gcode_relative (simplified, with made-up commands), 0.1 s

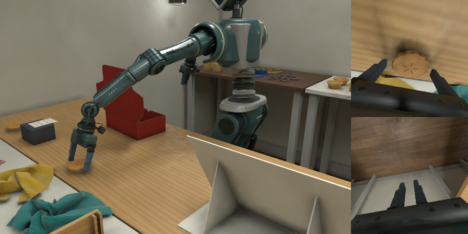R 443 -123 141, 31 1 -95, 0 100 0, 22. L 207 826 30, 3 34 -94, -99 11 1, 109. Base. Camera -783 1432 586, 61 -73 -32, -77 -64 -1

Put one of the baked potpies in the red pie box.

T2 G91 G1 X-0.7 Y0.6 Z-0.5 A0.0 B0.0 C0.0 S105.0
